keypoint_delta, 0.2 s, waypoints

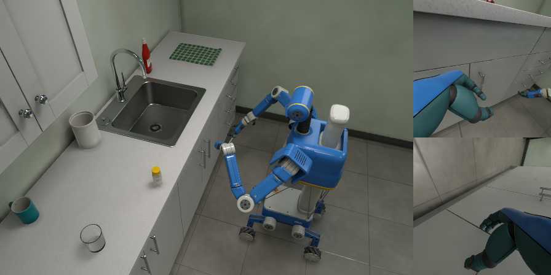R 199 1856 1939, -63 60 50, -43 27 -86, 73, tips 15 3 124, 22 90 126, 4 93 125. L 114 1504 1426, 45 69 56, 87 -20 -44, 11, tips 15 -28 125, 15 -65 126, 6 -43 74. Base. Camera 2330, 0 71 71, 100 1 0

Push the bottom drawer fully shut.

R534490489501499502498500494t500499500i500500500m501498500 L499500500497502502505500498t500500500i500500500m500500500 B500500500
